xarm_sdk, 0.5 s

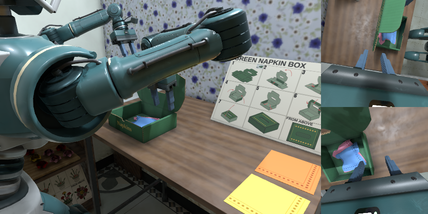R 420 -114 136, 20 -1 -98, -2 -100 0, 60. L 525 181 252, 0 -44 -90, -100 2 -1, 37. Base. Camera -130 -625 421, 67 64 -37, 69 -73 -1
right.set_servo_cartesian([419.9, -113.6, 135.9, 179.8, -11.7, -1.0])
right.set_gripper_position(463)
left.set_servo_cartesian([525.4, 180.7, 252.1, -179.6, -26.1, -91.6])
left.set_gripper_position(285)
base.move(0.0, 0.0, 0.0)

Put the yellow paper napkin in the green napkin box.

right.set_servo_cartesian([399.2, -235.8, 131.0, 179.0, -7.6, -1.7])
left.set_servo_cartesian([525.7, 180.9, 252.2, -179.6, -26.1, -91.5])
